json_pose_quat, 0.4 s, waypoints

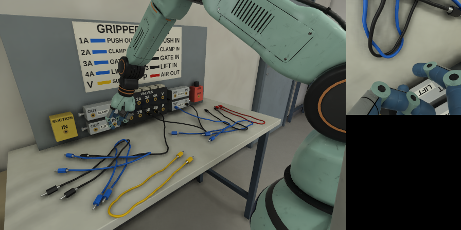R 615 142 92, 28 19 -94, 80 50 34, 33, tips 0 28 102, 20 12 146, -20 11 146. Base. Camera -57 398 413, 72 -59 -37, -63 -77 -1
{"arm": {"position": [0.615, 0.142, 0.092], "rotation": [0.079, 0.477, 0.862, 0.152], "gripper": 0.033, "thumb": [0.000, 0.028, 0.102], "index": [0.020, 0.012, 0.146], "middle": [-0.020, 0.011, 0.146]}, "base": [0.000, 0.000, 0.000]}

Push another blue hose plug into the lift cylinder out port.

{"arm": {"position": [0.602, 0.295, 0.088], "rotation": [0.062, 0.368, 0.914, 0.160], "index": [0.020, 0.011, 0.146], "middle": [-0.021, 0.012, 0.146]}}
